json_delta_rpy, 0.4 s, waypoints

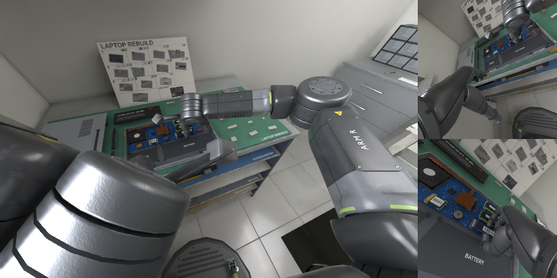R 566 -10 25, 0 0 -100, 99 16 0, 8, tips 18 30 107, 18 62 108, 7 44 64, -10 42 58, -22 41 52. L 259 62 171, 0 0 -100, -90 -43 0, 96, tips 15 12 123, 21 -106 124, 4 -106 125, -13 -107 122, -28 -104 102. Base. Head -11 41. Camera 134 -17 459, 65 -15 -74, -20 -98 2

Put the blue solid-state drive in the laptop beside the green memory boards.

{"right": {"position": {"x": 0.5, "y": -1.9, "z": -5.7}, "grip": 0.00, "thumb": {"thumb_x": 0.2, "thumb_y": 2.4, "thumb_z": -1.1}, "index": {"index_x": 0.7, "index_y": -4.1, "index_z": -2.3}, "middle": {"middle_x": 0.0, "middle_y": 0.0, "middle_z": -0.1}, "ring": {"ring_x": -0.1, "ring_y": -0.6, "ring_z": 0.5}, "little": {"little_x": 0.5, "little_y": -0.4, "little_z": 0.3}}, "left": {"position": {"x": 0.1, "y": 0.0, "z": -0.1}}, "base": {"forward": 0.2, "left": 0.0, "turn_left": 0.0}}
